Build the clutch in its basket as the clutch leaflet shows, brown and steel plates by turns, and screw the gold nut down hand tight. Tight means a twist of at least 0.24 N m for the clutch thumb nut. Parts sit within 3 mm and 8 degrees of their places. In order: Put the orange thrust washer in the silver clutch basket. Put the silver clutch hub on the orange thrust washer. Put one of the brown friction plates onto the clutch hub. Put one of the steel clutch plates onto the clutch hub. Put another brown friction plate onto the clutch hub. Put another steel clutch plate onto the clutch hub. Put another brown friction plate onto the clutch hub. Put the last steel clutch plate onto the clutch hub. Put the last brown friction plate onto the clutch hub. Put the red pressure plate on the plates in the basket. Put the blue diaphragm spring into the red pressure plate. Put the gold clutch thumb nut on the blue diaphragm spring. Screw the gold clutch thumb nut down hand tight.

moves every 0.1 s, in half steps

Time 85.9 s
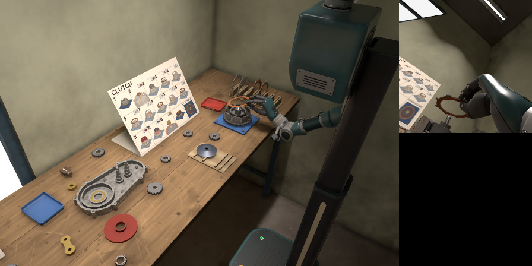C537 R560683553419511557491401506000t515539624i524552625m506552625r490542556l478542551e649646490

R499508498497500500500
R498514497494500499500
R496520498493500498500
R496526498493500498500
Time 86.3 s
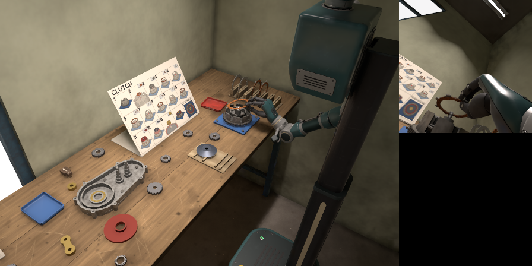C537 R560686553419514557490401510000t515539624i524552625m506552625r490542556l478542551e648647490

R499526498493500498500
R499524498
R499520498
R499518498
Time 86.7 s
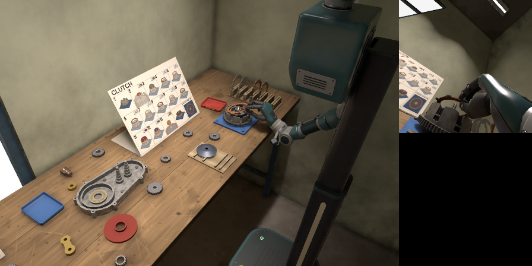C537 R560691553419516556490401512000t515539624i524552625m506552625r490542556l478542551e645648491

R500514497
R499510498
hold
hold
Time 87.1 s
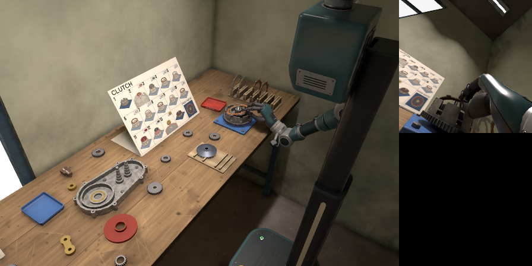C537 R560693553419516556490401512000t515539624i524552625m506552625r490542556l478542551e644649492

Ri498494498m500493496r500501500
hold
Rt501510497i499495499m500495498
R499498498498500497500t500503499i500498499m499498499
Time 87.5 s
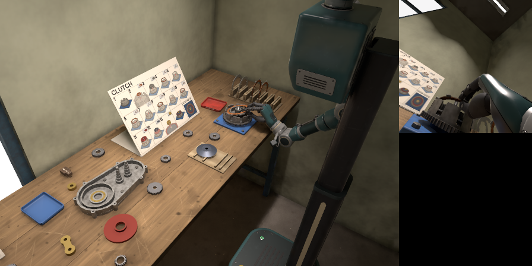C537 R560693553419516556489401512000t515539624i524552626m507553625r490543556l478542551e644649492

R499496498497500492500t500499500i500500499m499501500r500499500e522490503
R499492498496500488500t500499500i500502500m499501500
R498490501493498485500t500499500i500502500m500502500
R497490500492498483500t500498500i500503500m500503500
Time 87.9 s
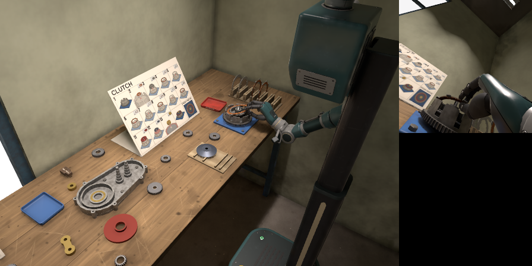C537 R560692553420526555480403517003t515536624i524554626m506554625r490542556l478542551e649646492

R497490500492498483500t500494500i500507500m500507500r500500501l500499501
R497490500493500485500t500491500i500511500m500510500r500499502
R499490498493500485500r500499506l501498505
R502494496492500483500r500499505l501499504
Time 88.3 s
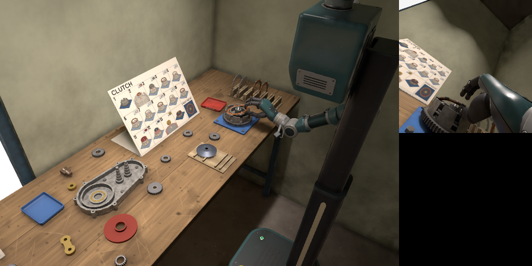C537 R560690553424537553469407522021t514528624i524564625m506564625r490541560l478540554e655643490

R505496493489500483500l501498504
R509498493486500478500t501499500i499501500m500501500r500500502l501498503
R513500490482500474500r500500502l501499503
R511504491479500470500t500499500r500500502
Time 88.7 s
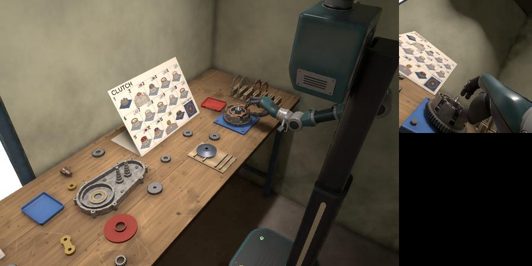C537 R562691552432555547455417532024t515527624i523565625m506565625r490541563l479538558e662638486

R505508493479500470500r500500502
R499514498479500470500t500501500r500500502l500501501
R496520501481500469500t500502500
R496522501482500474500
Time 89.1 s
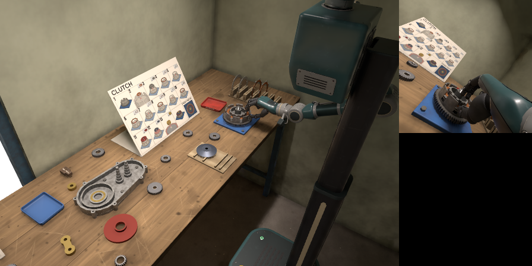C537 R563695551446575538438434543023t515528624i523565625m506565625r490541566l479539559e665636484

R497518500486500478500
R499510498489500483500
R499502498490500485500
R497482502489500483500
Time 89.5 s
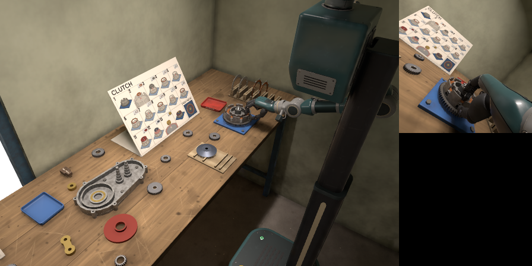C537 R563697551456584531431446548022t515528624i523565625m506565625r490541566l479539559e665636483

R496464508487500480500t500502500i500497500m500497500
R494450525483500475500i500498500m500499500
R492446545479500470500t500507499i500496499m500497499r500500499l500500499
R490450571478500469500t499500500i500499500m500499500r500499500l500500501
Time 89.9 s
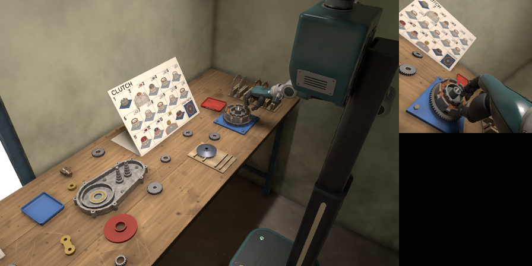C537 R563687557472594519422466553015t515532624i523562625m506563625r490541565l479539559e663637487

R489460587478502469500t500504499i500497499m500497499l500500499
R488466595478502469500t500499501i500500501m500500501r500500501l500500501
R488470591478500469500t501503500i500499500m500499500r500501500l501500500e455502634
R491474576482500474500t500498501i500501501m500501501l500500501
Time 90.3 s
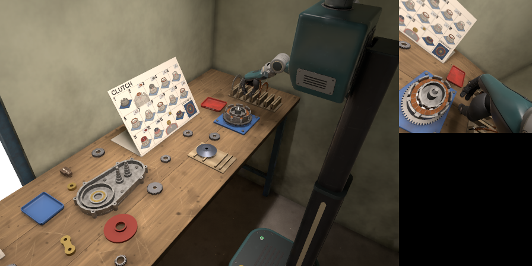C537 R562681576493600504418492557014t515533624i523561625m506562625r490541566l479539559e656640513

R495480555488500481500i500501500
R498490527494500489500
Rt500499500r500499500
hold
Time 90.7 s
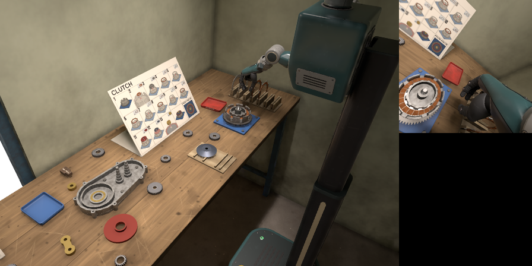C537 R561679582500600500418500557016t515531625i523562625m506562626r490540566l478539560e651639524

hold
hold
hold
R499496521503500498500
R500494548506500495500
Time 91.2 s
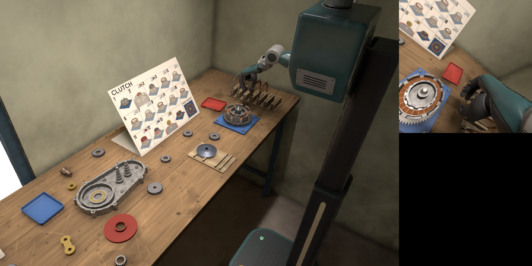C537 R561679583501600501418500557016t515531624i523563625m506562626r490540566l478539560e651639525

R496492579511500494500
R495492598512500493500
R496488608514500492500
R496488605514500492500
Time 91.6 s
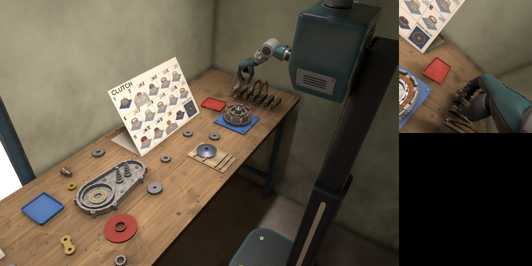C537 R561677603506599508418500557016t515531624i523563625m506562626r490540566l478539560e645635537

R496498589514500492500
R499508570511500494500
R501522540508500497500
R502530516
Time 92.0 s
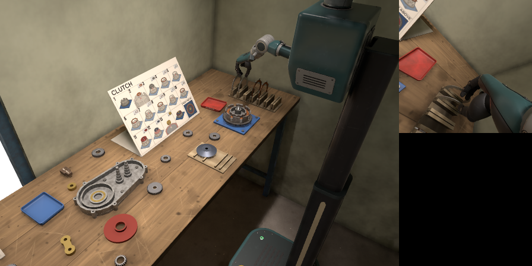C537 R560679619510598515418500557016t515531624i523563625m506562626r490540566l478539560e638633544

R500534500
R500526497
R499514496
hold
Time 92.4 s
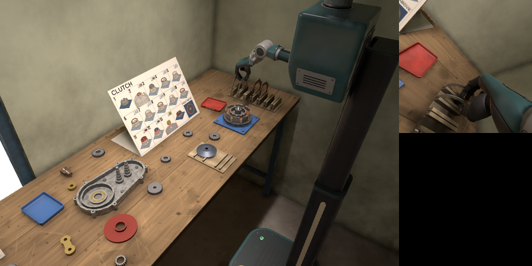C537 R560685619510598516418500557016t515531624i523563625m506562626r490540566l478539560e637634543

R500498497
Rt500503500i500497500m500496500
Rt500505500i500495500m500494500
Rt500505500i500495500
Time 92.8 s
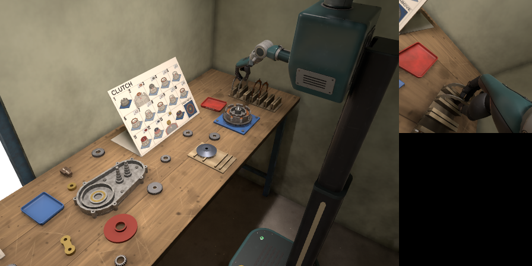C537 R560685619510598516418499557009t515534625i523559626m506558626r490540566l478539560e637634543

Rt500505500i500494500m500494500
Rt500505500i500494500m500494500
Rt500505500i500494500m500494500
Rt500505500i500495500
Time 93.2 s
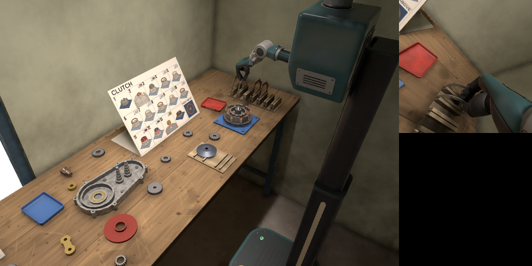C537 R560684619510598516418499557000t515539625i524553626m506553626r490540566l478539560e637634543

Rt500504498i500498499m500498498
Rt501510496i499496498m500496497r500501498l501500498
Rt501515493i498494496m500493495r500500497
Rr500500497l501500497
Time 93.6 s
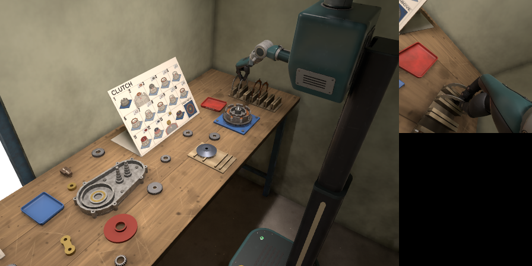C537 R560685620510598516418500557000t515540624i524552626m507552625r490540564l479539558e637634543

Rt502516495i498493497m499493497r500500497l501500497
Rr500500497
Rm499492497r500500497l500500498
R502496496r500500497l500500498
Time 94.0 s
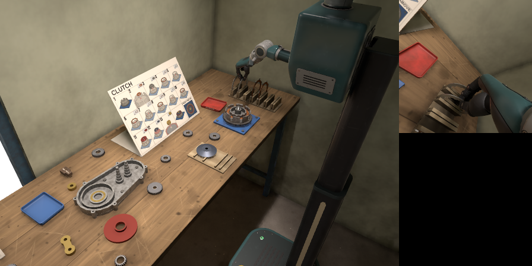C537 R560684619510598516418499557000t515540625i523552626m507552626r490540560l479539555e637634543

hold
Rr500501497l500501498
hold
hold
R499484496r499501499l500501499
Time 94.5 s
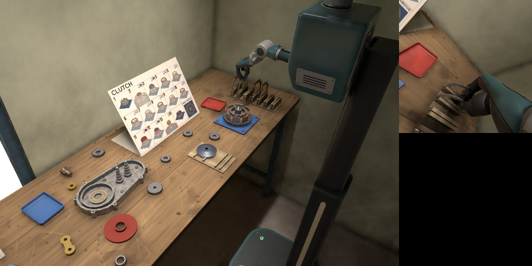C537 R561684619510598516418499557000t515540625i523552626m507552626r490541557l479540553e637634543

R499468496
R497450490501500502500
R491444476502500506500r500502499l500501499
R483446452507498512500
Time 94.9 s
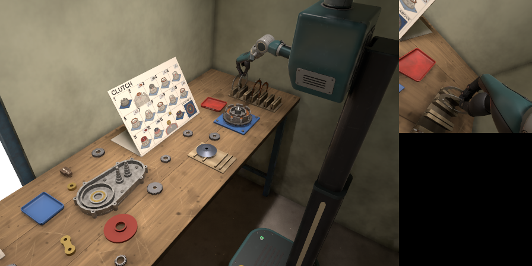C537 R560676617508598517418497557000t515540625i523552626m507552626r490542556l478541552e640633543

R476452427510496520500e529522452
R471460408513496526500
R475470403515496529500
R489482405517496532500
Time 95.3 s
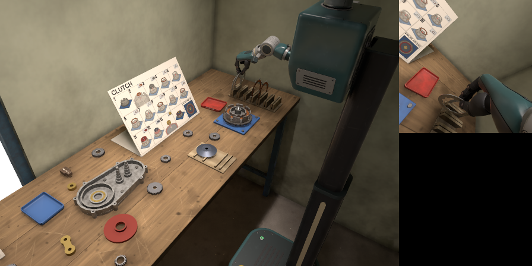C537 R554667601491596525419478554000t515540625i523552626m507552626r490543556l478542551e646639530

R504492408517496532500
R516500411516494533500
R523504413517494535500
R526506413517496535500
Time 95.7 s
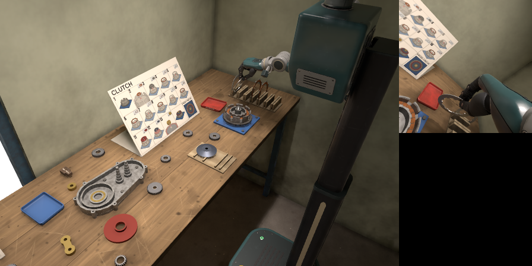C537 R555666583468588536425453547000t515540625i523552626m507552626r490543556l478542551e657641507

R527508415519496534500
R524510417519494534500
R520512426517494535500
R516516442517494535500
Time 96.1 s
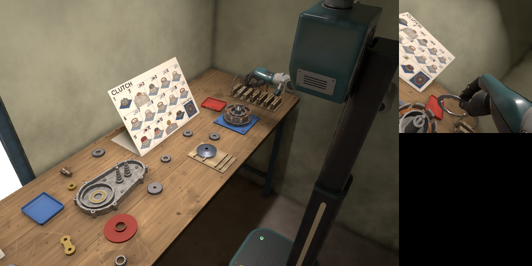C537 R560667567447572545438431537000t515540625i523552626m507552626r490543556l478542551e667635489

R509520457517496535500
R504522469517496535500
R500524474517494535500
R500524477519494534500
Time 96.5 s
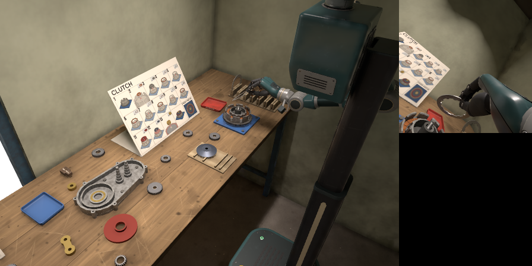C537 R561671560430550551457414526000t515540625i523552626m507552626r490543556l478542551e668634489

R501524479519494534500
R500526477519494534500
R500526480516494533500
R498530484515496529500
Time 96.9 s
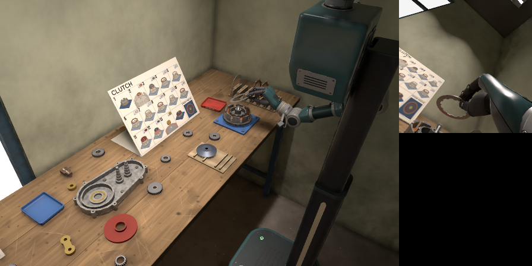C537 R561675555419525553478403512000t515540625i523552626m507552626r490543556l478542551e661639492

R497532487513498526500
R497534490508498517500
R498530494503498508500
hold
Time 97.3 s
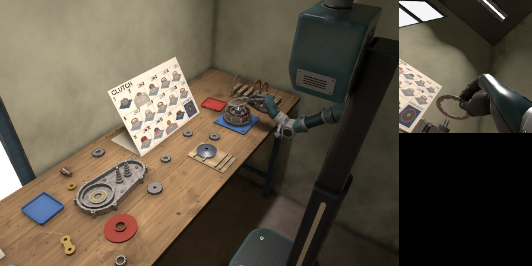C537 R561682554416511553491401506000t515540625i523552626m507552626r490543556l478542551e652645495

R499506498
hold
hold
hold
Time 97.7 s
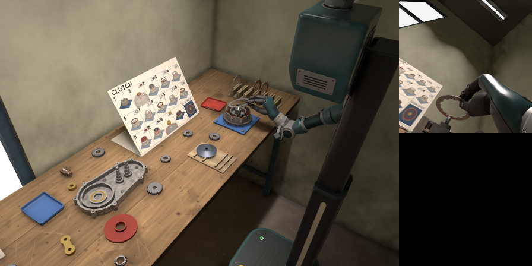C537 R561682554416511553491401506000t515540625i523552626m507552626r490543556l478542551e651645495

hold
hold
R498502501
hold
hold
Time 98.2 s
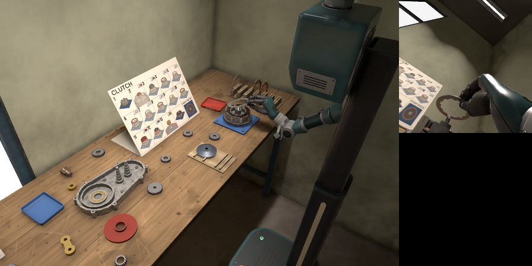C537 R561683554416511553491401506000t515540625i523552626m507552626r490543556l478542551e651645495

hold
R496508498503502500500
R495518497506504501500
R492528496507504499500
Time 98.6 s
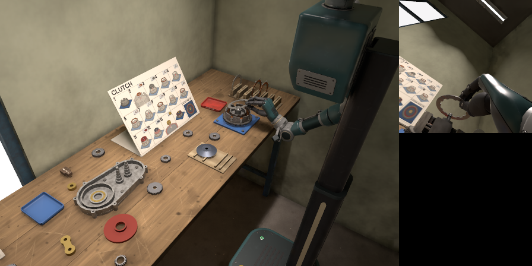C537 R560685554417509554491400504000t515540625i523552626m507552626r490543556l478542551e649646495

R492530499506504498500
R494528499
R498524497
R500518497
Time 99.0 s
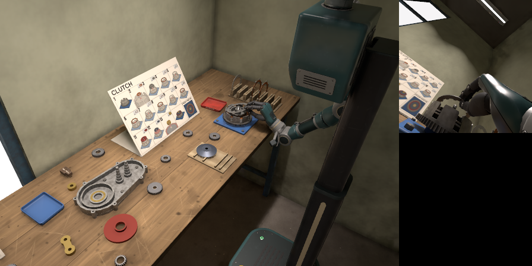C537 R559691554418509556490400502000t515540625i523552626m507552626r490543556l478542551e643649497

R500512497
R500506497
hold
hold
hold
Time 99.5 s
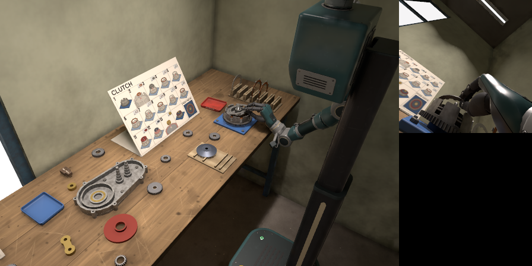C537 R559692554418509556490400502000t515540625i523552626m507552626r490543556l478542551e642649497

R499498498498500497500t501508498i500496499m499496498
R499496498494500492500t500499500i500499500m500499500
R502492499490500487500i500501500m500501500
R502490499486500483500t500499500i499501500m500502500
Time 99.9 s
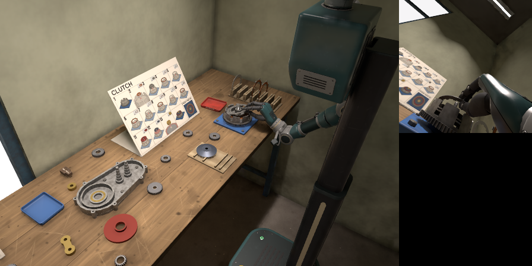C537 R560692554418518555484402508000t515538625i524553626m507553626r490543556l478542551e646648496

R500490497484500482500t500499500i500503500m500503500
R500492497484500482500t500498500i499503500m500503500
R499492498486498483500t500492499i500509499m500509499r500499504l501498502
R500492500488498484500t500490499i500513500m500511499l500499502
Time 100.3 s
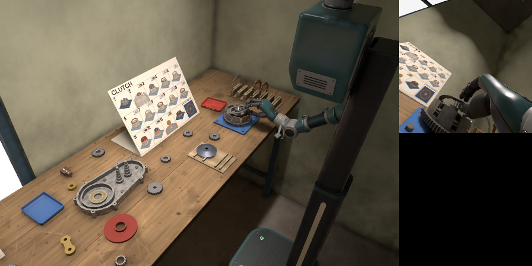C537 R560690554421534551471406518011t515533625i523559626m507559626r490542558l478541552e655643493

R503494498488500484500i500509499m499509499r500498507l501498506
R505498493489500483500i500504500m499504500r500500504l500500504
R508498491487500477500r500501503l500499502
R511498491483500472500r500500502l500500502
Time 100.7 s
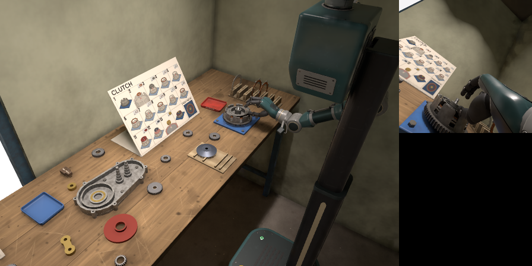C537 R561691553427550547458413527024t515527624i523566626m506566625r490542563l478540556e661639491

R509502493479502470500
R506510495478500469500t500501500
R500516497480500468500r500499501l500500502
R497520500481500469500r500499501
